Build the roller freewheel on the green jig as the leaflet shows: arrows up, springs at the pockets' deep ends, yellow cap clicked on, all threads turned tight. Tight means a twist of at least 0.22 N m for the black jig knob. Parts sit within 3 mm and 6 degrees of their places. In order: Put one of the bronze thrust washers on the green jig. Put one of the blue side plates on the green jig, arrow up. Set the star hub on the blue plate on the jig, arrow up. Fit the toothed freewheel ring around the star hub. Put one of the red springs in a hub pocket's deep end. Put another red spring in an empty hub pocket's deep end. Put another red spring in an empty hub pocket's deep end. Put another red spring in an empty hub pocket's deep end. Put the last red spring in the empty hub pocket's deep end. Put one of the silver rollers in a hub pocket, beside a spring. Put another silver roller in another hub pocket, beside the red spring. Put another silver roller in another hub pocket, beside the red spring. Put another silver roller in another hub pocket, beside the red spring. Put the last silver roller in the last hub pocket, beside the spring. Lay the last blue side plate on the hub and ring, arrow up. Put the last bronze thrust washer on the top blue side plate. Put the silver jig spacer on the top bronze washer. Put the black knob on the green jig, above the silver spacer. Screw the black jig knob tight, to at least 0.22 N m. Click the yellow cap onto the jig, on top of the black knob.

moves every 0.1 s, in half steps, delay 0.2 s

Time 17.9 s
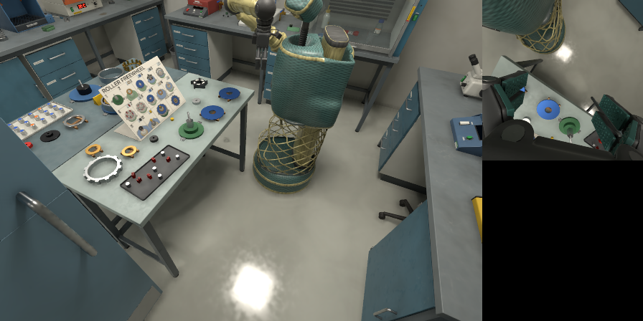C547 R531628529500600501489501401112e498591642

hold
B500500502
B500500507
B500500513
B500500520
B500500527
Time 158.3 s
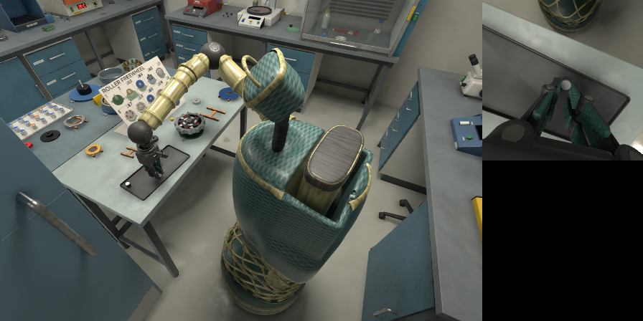C547 R412702418500600500461500408017e475613516

R506432521e532476516
R513420544500502500500e547472529
R520418565e561472543
R523428579e568480551
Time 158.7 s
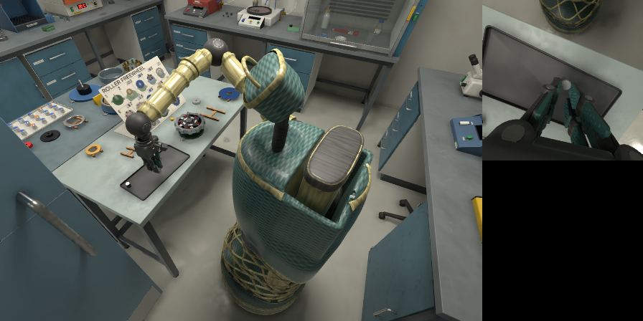C547 R412691421499600500461500408017e479610517

R524438587e571488552
R526444591501502497500e574492553
R527450594e575496551
R526452597502502499500e577498550
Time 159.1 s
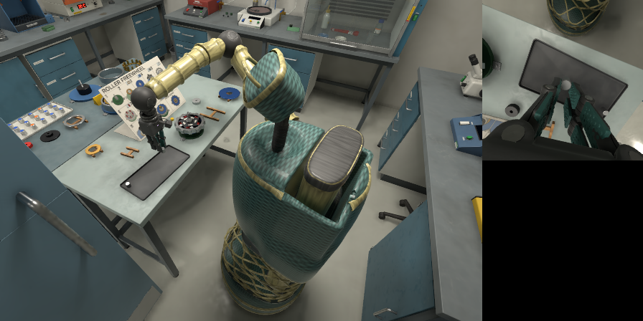C547 R417676439499600500461499408017e494605529

R527454599e576502548
R529456598e575504544
R529460598502502499500e576508542
R527464599e572512539
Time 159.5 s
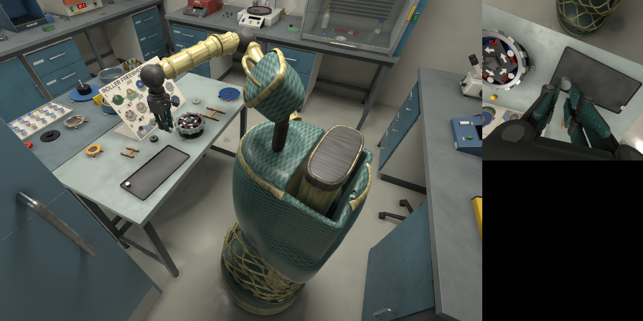C547 R423665460499600500459500409017e511605540

R527468601e571514535
R529474605501502497500e571516535
R530484606e568522534
R528496607500502500500e568528532
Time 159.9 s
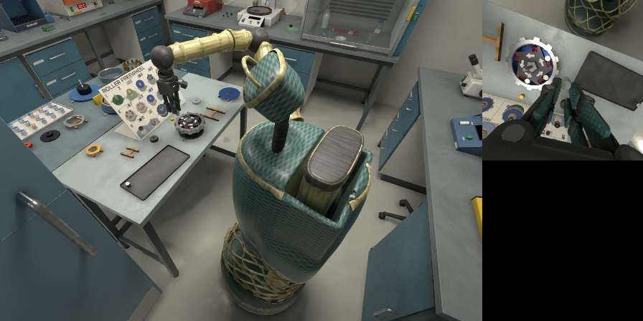C547 R429658482499600500458500409017e527608549

R526520602e563534532
R525542593502502499500e554540531
R519568574e541546529
R514586555502502499500e531546525
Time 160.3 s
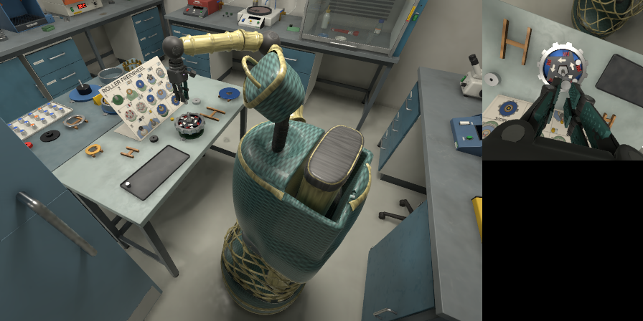C547 R435659504500600499457499410017e542614556

R508590531e518542519
R503580514e508534514
R499560503e500526511
R500538500
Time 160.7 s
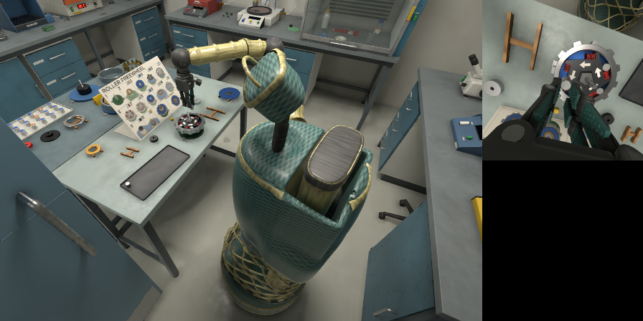C547 R438679515500600500456500410017e549626562

R500518500
hold
hold
hold
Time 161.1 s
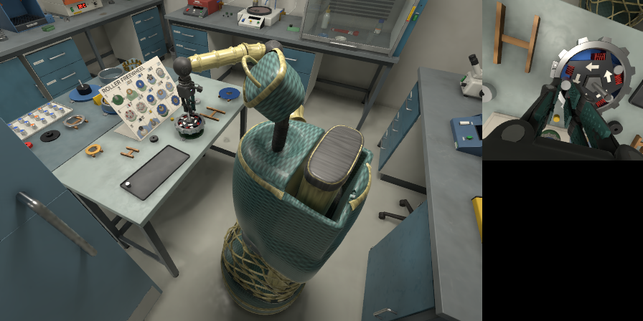C547 R438684515500600500456500410017e549628563

hold
R501506497
R501512497
R501516497
R500516500
R499518498
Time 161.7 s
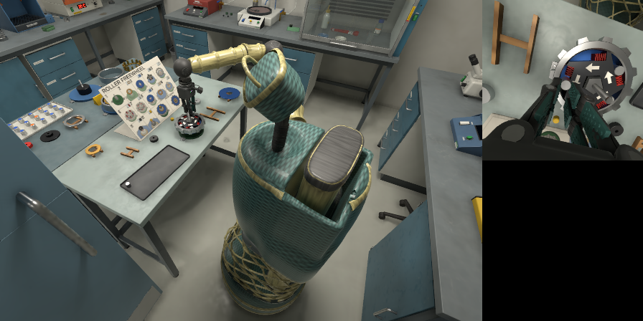C547 R439687515500600500456500410017e549628563

R499516498
R499510498
hold
hold
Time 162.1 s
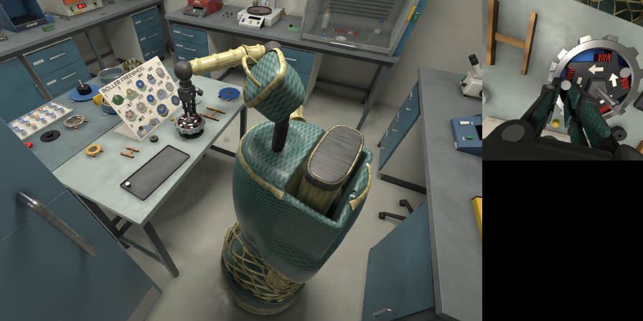C547 R439690515500600500456500410017e549629564

R499500498500502500510
R499500498500502500508
hold
hold
R500496500
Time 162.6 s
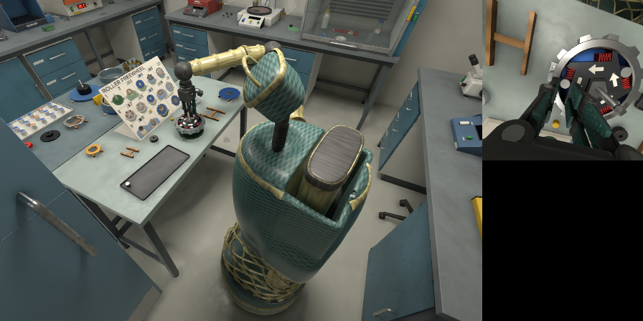C547 R438690515500600500456500410027e549629564

R500478500e502498499
R499454498e503490497
R496428491500504500500e496472489
R490406480500506500500e489456483
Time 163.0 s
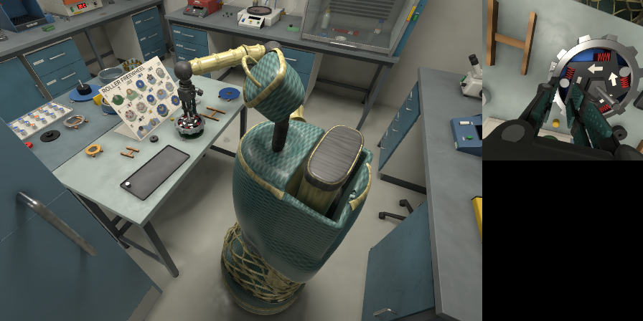C547 R438688515500600500456500410025e549629564

R480402463500508500500e472450476
R469412446500508500503e455448470
R458434428500510500500e440448465
R452454413499510498500e429452460
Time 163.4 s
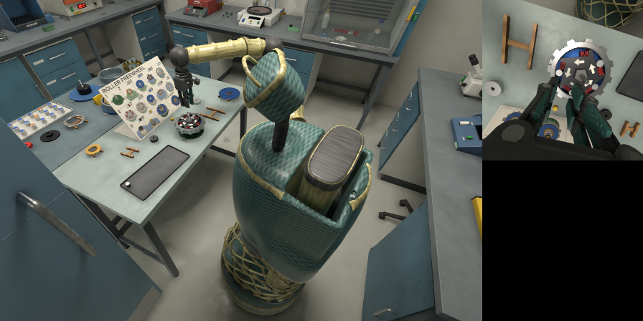C547 R436670511500600500452500412025e546621560

R448474407500510500500e420460458
R444490403500510500500e420468458
R444504403498510501500e417474455
R444514403498510501500e418480454
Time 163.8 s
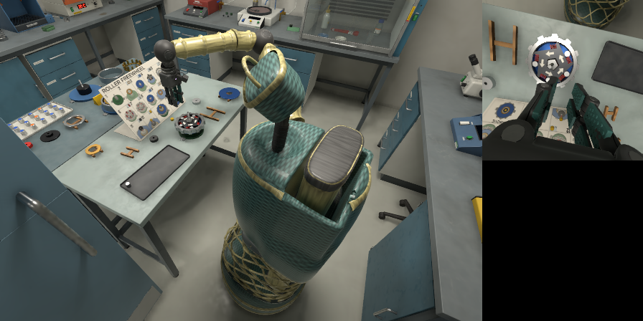C547 R426659493500600500446500416028e531610552

R445520405500510500500e418484452
R446526407501508502500e419488449
R446530407499508503500e421494449
R446532407498508501500e421496444
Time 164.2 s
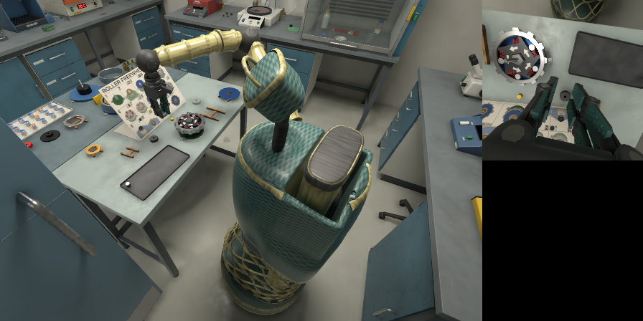C547 R414661472501600500439501420028e513605541

R448536407498508501500e422498442
R446538407499508503500e424502439
R448538408501508502500e423506437
R449538410500508500500e427510436
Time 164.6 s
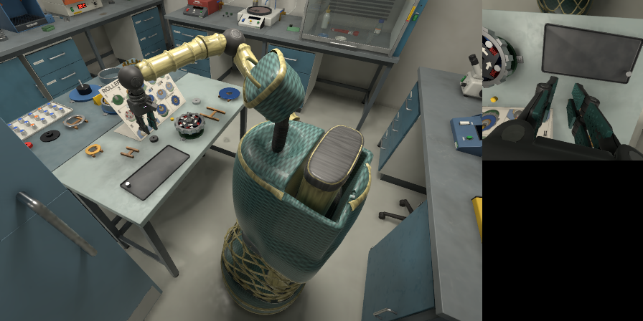C547 R401669449501600500434501425028e491604525

R447542411498508501500e428512433
R448546413499508503500e431516432
R450550414499508503500e433520431
R452554418499508503500e438524433
